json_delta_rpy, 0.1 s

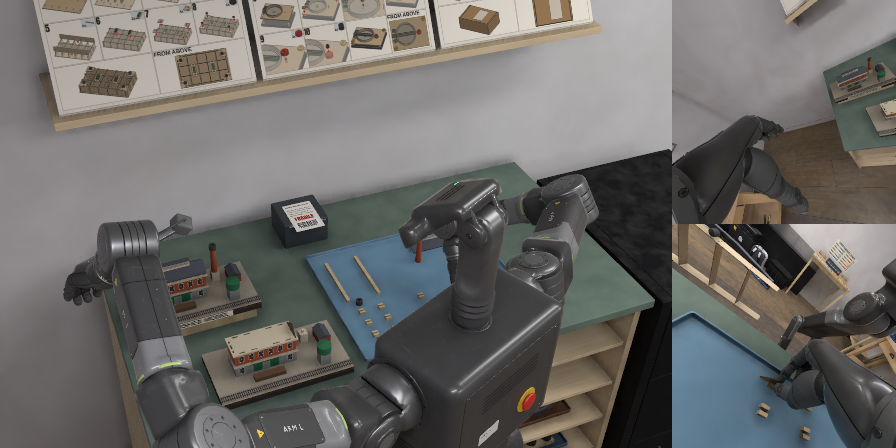R 271 -440 29, -5 2 -100, -92 39 5, 0, tips 15 40 124, 17 53 125, 7 44 70, -10 40 63, -21 39 57. L 382 394 501, 0 0 -100, -100 0 0, 96, tips 15 12 123, 21 -106 124, 4 -106 125, -13 -107 122, -28 -104 102. Base. Camera -587 888 1454, 56 -57 -60, -71 -71 1

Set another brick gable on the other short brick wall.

{"right": {"position": {"x": 0.3, "y": -0.2, "z": 5.9}, "thumb": {"thumb_x": 0.0, "thumb_y": 1.7, "thumb_z": -0.5}, "index": {"index_x": 0.5, "index_y": -1.1, "index_z": -0.5}, "ring": {"ring_x": 0.0, "ring_y": 0.0, "ring_z": -1.4}, "little": {"little_x": -0.3, "little_y": 1.0, "little_z": -0.9}}}
